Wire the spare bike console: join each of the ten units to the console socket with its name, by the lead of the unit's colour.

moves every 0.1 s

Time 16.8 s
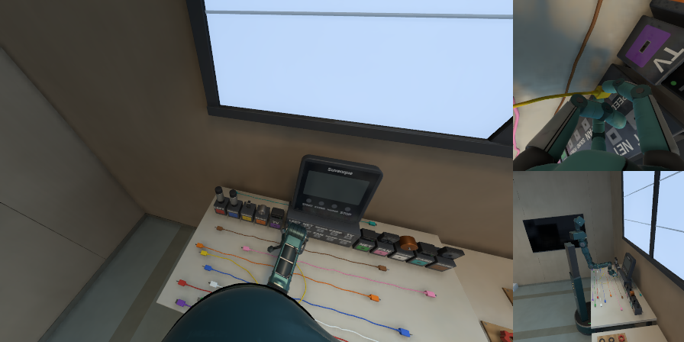C545 R541703336519577561523436573025t500530606i514508650m485508650e505649255 E492545

hold
hold
R504500511502500503500
R505500516503500506500
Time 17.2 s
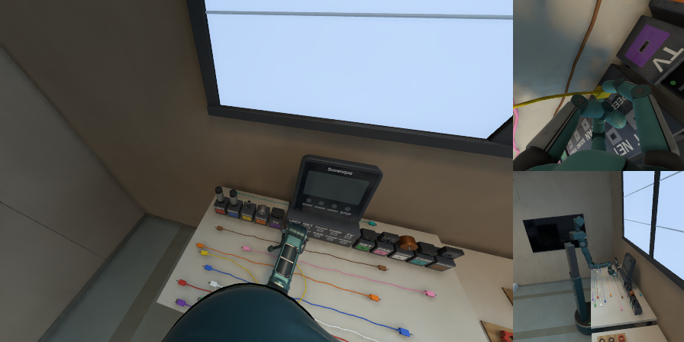C545 R541703338518577562524436573025t500529607i514508650m486508650e506649256 E492545

R505500514501500502500
R504499513499500495500
R504500513498500491500
R504500513499500491500
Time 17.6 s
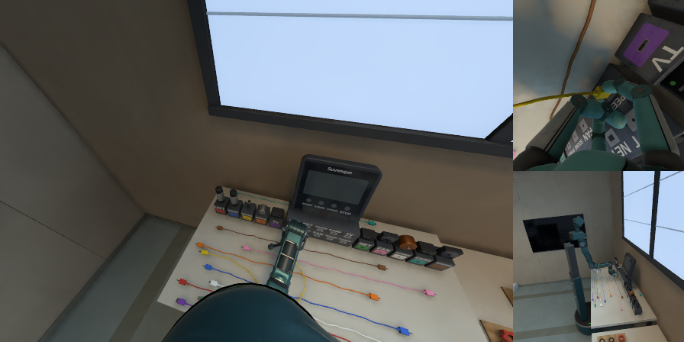C545 R542703339520577560522437574024t500530606i514508649m486508650e506649259 E492545

R504500513501500497500
R505500513503500504500
R505500513504500508500
R505500514503500508500
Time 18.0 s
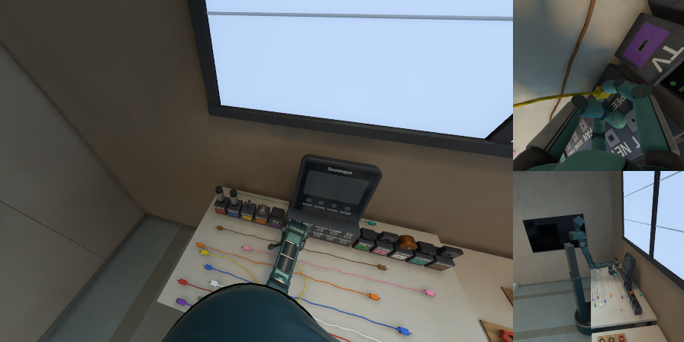C545 R542703340518577561524436573024t500530607i514508649m486508649e507649259 E492545

R505500514501500501500
R504500514500500494500
R504500514499500491500
R504500514499500492500
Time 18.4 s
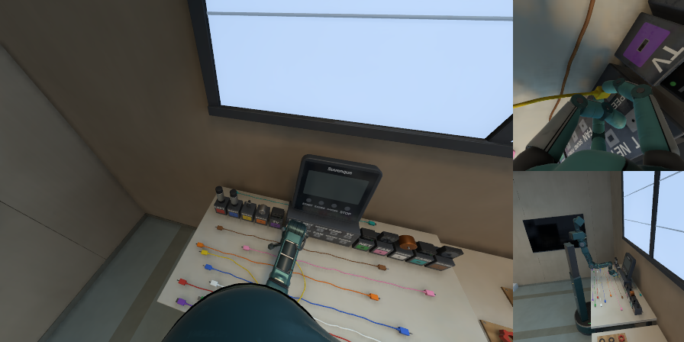C545 R542703340521577561522436574025t500530606i514508649m486508649e506649259 E492545

R503500508500500498500
R502499504502500504500
R502500504502500504500
hold
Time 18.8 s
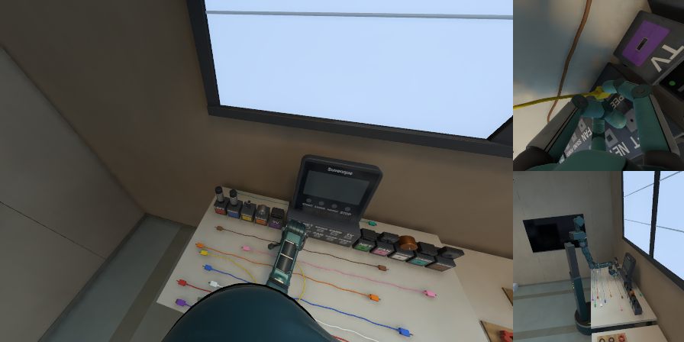C545 R541702339520577561522436573025t500529607i514508649m486508650e506649257 E492545

hold
Ri511506498m488507499
Ri510506498m490506498
Ri510506497m490506497
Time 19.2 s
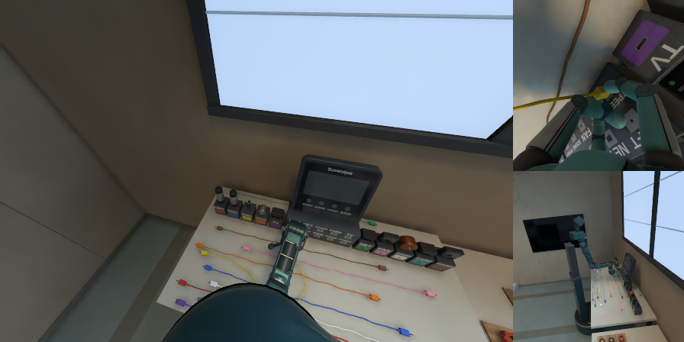C545 R542702340520576562522435573033t500530606i519511647m480512648e506649258 E492545

Ri509505501m493504500
Ri502501504m499501503
R500499499i496498504m502499504
Ri490494502
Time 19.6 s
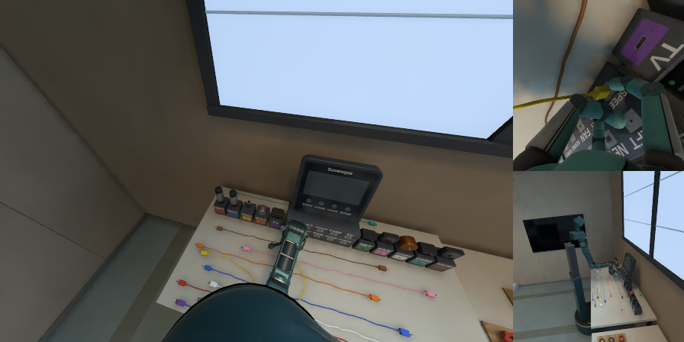C545 R542702340520576562522435573040t500530606i523513649m475514650e506649258 E492545

Ri490494502m503498501
Ri500500503m502499501
Ri506503502m502499502
Ri511507501m501499503
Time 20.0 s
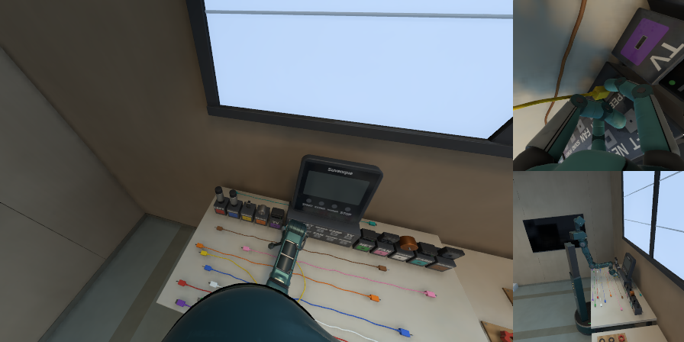C545 R542702340520576561522435573033t500529607i518510652m478513652e506649257 E492545

Ri511507501
R499499498500499500500i512507500m499500501
R496492485500497500500i511507501m499500499
R493484470500495500500i507504501
